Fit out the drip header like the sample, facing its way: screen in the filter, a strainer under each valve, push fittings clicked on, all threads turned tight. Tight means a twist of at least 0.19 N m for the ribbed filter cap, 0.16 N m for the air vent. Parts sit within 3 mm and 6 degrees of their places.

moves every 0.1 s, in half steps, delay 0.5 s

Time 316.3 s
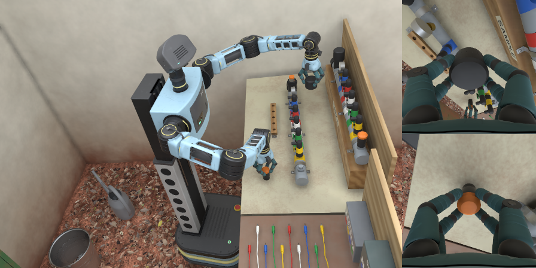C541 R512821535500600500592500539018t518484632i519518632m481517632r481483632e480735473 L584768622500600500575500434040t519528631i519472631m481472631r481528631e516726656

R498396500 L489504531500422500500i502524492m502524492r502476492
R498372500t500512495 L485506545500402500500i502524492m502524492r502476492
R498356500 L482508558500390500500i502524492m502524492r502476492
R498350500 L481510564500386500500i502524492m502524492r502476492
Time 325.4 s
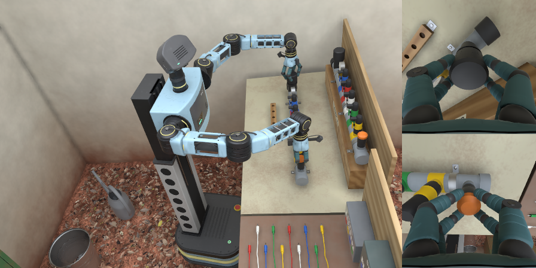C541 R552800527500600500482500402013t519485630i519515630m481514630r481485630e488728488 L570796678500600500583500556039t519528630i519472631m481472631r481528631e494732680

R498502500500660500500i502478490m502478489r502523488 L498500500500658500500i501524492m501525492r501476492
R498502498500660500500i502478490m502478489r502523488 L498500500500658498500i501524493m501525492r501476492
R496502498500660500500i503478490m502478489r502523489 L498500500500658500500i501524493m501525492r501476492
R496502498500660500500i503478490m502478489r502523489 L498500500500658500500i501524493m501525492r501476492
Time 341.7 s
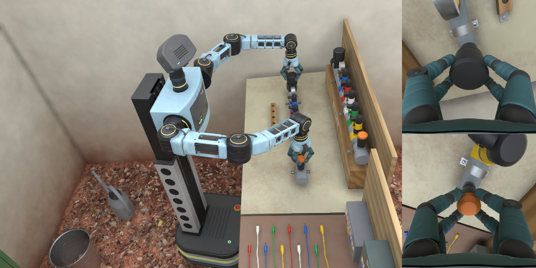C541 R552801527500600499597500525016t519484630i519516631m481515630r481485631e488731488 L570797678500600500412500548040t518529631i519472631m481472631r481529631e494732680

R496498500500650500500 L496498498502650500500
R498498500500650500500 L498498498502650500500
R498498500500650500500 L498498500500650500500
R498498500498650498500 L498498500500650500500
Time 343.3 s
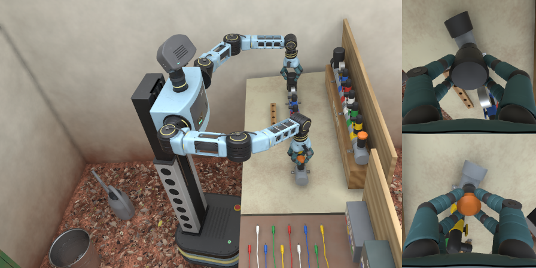C541 R552801527500600500401500485014t519486630i519515630m481514630r481485631e488729488 L570798678500600500581500442040t519528630i519472631m481472631r481528631e494732680

R496498498500650500500 L496498498500650500500
R496498498500650500500 L496498500500650500500
R496498500500650500500 L496498500500652500500
R496496500500650500500 L496498498500652500500e508496497
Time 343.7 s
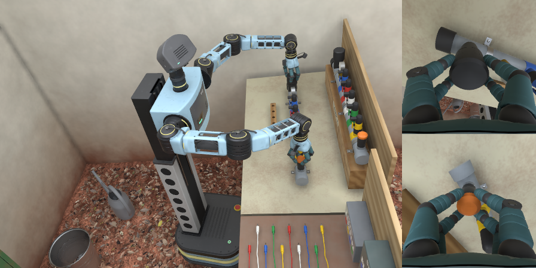C541 R552801527500600500422500563014t519486630i519515630m481514630r481485631e488727488 L570798678500600500512500401040t519528630i519472631m481472631r481528631e494732680

R496496500500642500500 L496498498500644500500
R496496500500604500500 L496498498500604500500
R496496500500560500500
L496498498500524500500
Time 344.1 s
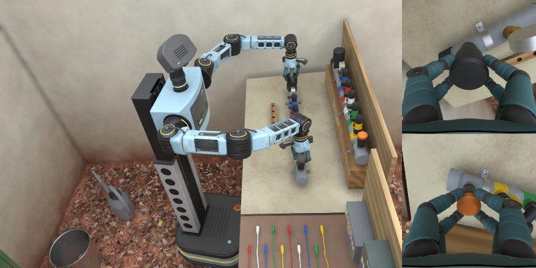C541 R552801527500600500493500600014t519486630i519515630m481514630r481485631e488726488 L570798678500600500435500424040t519528630i519472631m481472631r481528631e493732680

Rt499507498i501484493m501487494r501516493
Ri501484493m501487494r501516493
Ri501483493m501487495r501516493
Ri501483493m501486494r501517492
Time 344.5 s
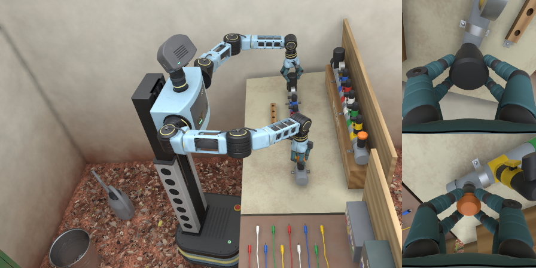C541 R552801527500600500560500580014t519486630i519515630m481514630r481485631e488725489 L570798678500600500401500485040t519528630i519472631m481472631r481528631e494732680

Rt500504499i501491497m501493498r501509497 Lt500493498i500512497m500512497r500487497
R496494500t501500500i500500499m500500499r500501500 L496496498t500500499i500499500m500501500r500499500
Rt500498500i500502500m500502500r500498500 L496494498t500502500i500498500m500498500r500502500
Rt500496500i500504500m500504500r500496500 Lt500504500i500496500m500496500r500504500
Rt499495500i500504500m500504500r500496500 Lt500507501i500494500m500494500r500507500
Li500493500m500493500r500507500
R496498498500476500500t500499500 L498498500500476500500i500496500m500496500r500504500
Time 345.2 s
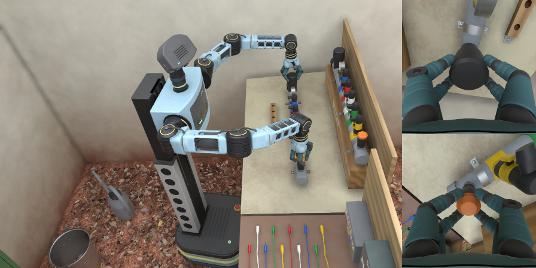C541 R552801527500600500565500576015t519484630i519516631m481515630r481484631e488725489 L570798678500600500400500492041t519528630i519472631m481471631r481528631e494732680

R498500498500432500500i500502500m500501500r500498500 L498498500500434500500t500501500
R498500498500390500500t500499500m500502500 L498498500500394500500
R496500498500364500500i500502500m500502500 L496498500500370498500
R496498498500354500500m500502500 L496498498500360498500
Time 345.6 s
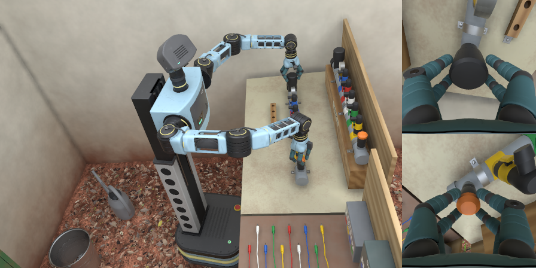C541 R552801527500600500565500576024t519480631i519520631m481519630r481480631e488725489 L570798678500600500400500491051t519534631i519467631m481467631r481534631e494731680

R496498498500350500500t500499501m500502501r500499500 L496498498500358498500
R498498498500348500500 L496498498500356500500
R498500498500348500500t500499500 L498498498500356500500
R496500498500348500500 L498498498500356500500
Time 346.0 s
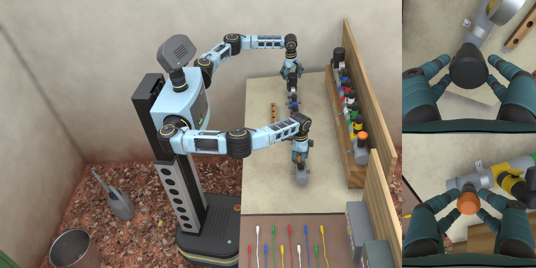C541 R552801527500600500532500595027t519479631i519522631m481521630r481478631e488725489 L570798678500600500410500456056t519536631i519464631m481464631r481536631e494732680

R496498498500350500500 L496498498500356500500
R496498500500350500500 L496498500500356500500
R498498498500350500500 L496498500500356498500
R498500498500348500500 L498496500500380498500
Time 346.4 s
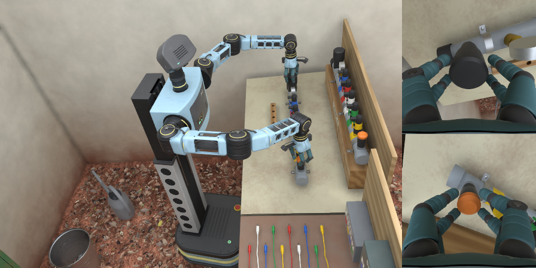C541 R552801527500600500452500588030t519477631i519523631m481523631r481477631e488727488 L570798678500600500467500405056t519536631i519464631m481464631r481536631e493732680

R498498500502348500500 L498496498500422498500
R496498500502348500500 L496498498500462500500
R496498498500350500500
R496498498500350500500
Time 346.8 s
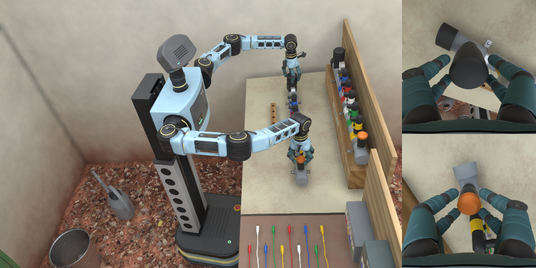C541 R552801527500600500403500524030t519477631i519523631m481523631r481477631e488728488 L570798678500600500545500411056t519536631i519464631m481464631r481536631e494732680

R496498498500350500500e502502504
R498500500500348500500
R498500500502348500500
R498500500502348500500
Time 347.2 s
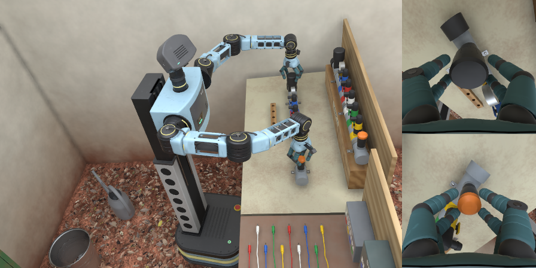C541 R552801527500600500417500444030t519477631i519523631m481523631r481477631e488729488 L570798678500600500578500438056t519536631i519464631m481464631r481536631e493732680

R496498498502350500500
R496498498500350500500
R496498498500350500500
R496500500500348500500
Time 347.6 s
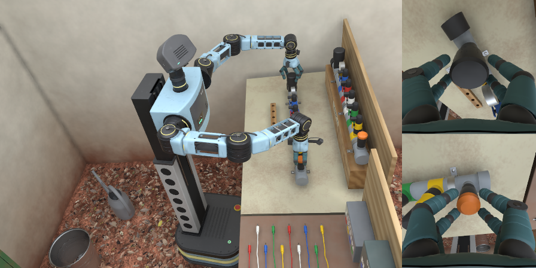C541 R552801527500600499486499401030t519477631i519523631m481523631r481477631e488729488 L570798678500600500579500438056t519536631i519464631m481464631r481536631e493732680

R496500500500348500500
R498498500502348500500
R498498498502350500500
R498498498500374500500
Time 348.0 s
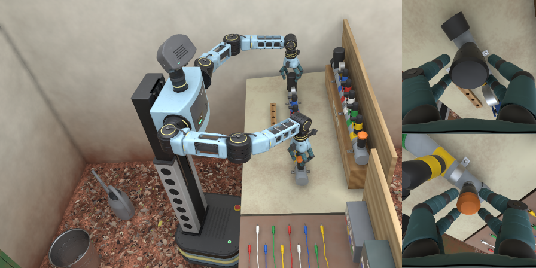C541 R552801527500600500564500423030t519477631i519523631m481523631r481477631e488730488 L570798678500600500579500438056t519536631i519464631m481464631r481536631e493732680

R496498498500418500500
hold
hold
hold
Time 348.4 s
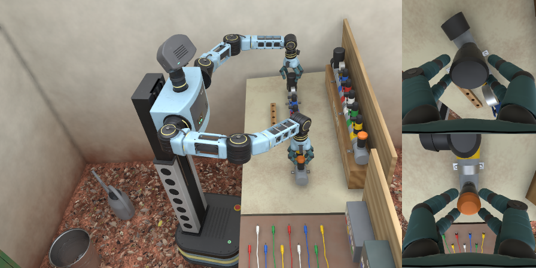C541 R552801527500600500600500496030t519477631i519523631m481523631r481477631e487731487 L570798678500600500579500438056t519536631i519464631m481464631r481536631e493732680

hold
R498502500t500504500i500496500m500494500r500506500 Lt500495500i500505500m500505500r500495500
L498500500
Rt500504500i500496500m500494500 Lt500495500i500505500m500505500r500495500
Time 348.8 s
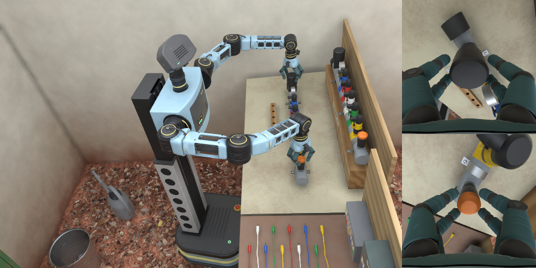C541 R552801527500600500592500540030t519477631i519523631m481523631r481477631e487731487 L570798678500600500579500438056t519536631i519464631m481464631r481536631e493732680

Rt500504500i500496500m500494500r500506500 Lt500495500i500505500m500505500r500495500
R496500498t500504500i500496500m500494499r500501499 Lt500495500i500505500m500505500r500495500
Rt500499500i500496500m500499499 Lt500501500i500505500m500505500r500495500
R496500498500506500500t500503499i500495499m500494498r500507498 L496498498500506500500t500497499m500504499r500496499
R496500500500520500500t500509497i500487495m500485494r500517494 L496498498500520500500t500490498i500513497m500514497r500486497
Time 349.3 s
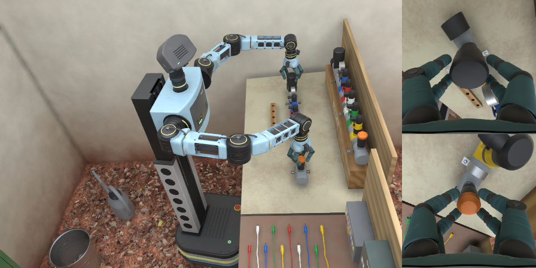C541 R552801527500600500591500541025t519480631i519521631m481519631r481481631e487731488 L570798678500600500579500438050t519533631i519467631m481467631r481533631e493732680

R496500498500560500500t500512495i500484493m500481492r500520492 L496498498500554500500t500484496i500522493m500522493r500477493
R496498500500604500500t500510496i500484493m500483493r500518493e503494506 L496498498500590500500t500483495i500525492m500524492r500474492e502494498
R496498500500638500500 L496498498500616500500m500524492r500476492
R496498500500654500500t499510496i500482492m500482492r500519492 L496498498500628500500t499485496
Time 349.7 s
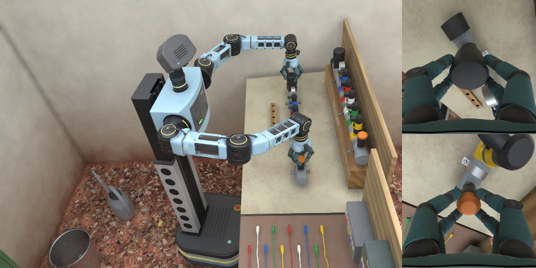C541 R552801527500600500591500541020t519481631i519518631m481516631r481482631e487731488 L570798678500600500579500438044t519531631i519470631m481470631r481530631e494732680

R498498500500660498500t499511496i500480491m500480491r500521491 L496498498500634500500
R498498500498660498500t499513495i500478490m500477489r500524489 L496498498500634500500
R498498500498660498500 L496498498500622500500
R498498500500662500500m500478489r500523489 L496498498500606500500
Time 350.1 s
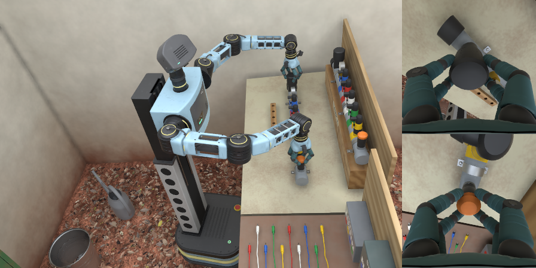C541 R552801527500600500600500506015t519485630i519516630m481514631r481485631e487731488 L570798678500600500555500417040t519528630i519472631m481472631r481528631e493732680

R498498500500662498500 L496498498500586500500
R498498498500662498500 L496498498500570500500
R498498498500662498500 L496498498500546500500
R498498498500662500500e501492506
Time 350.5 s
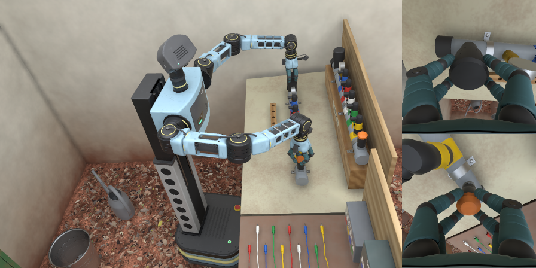C541 R552801527500600500569500428015t519485630i519515630m481513630r481485631e488730488 L570798678500600500486500401040t519527630i519472631m481472631r481528631e494732680

R498498498500662500500
R498498498498662500500
R498498498498662500500
R498498498498662500500
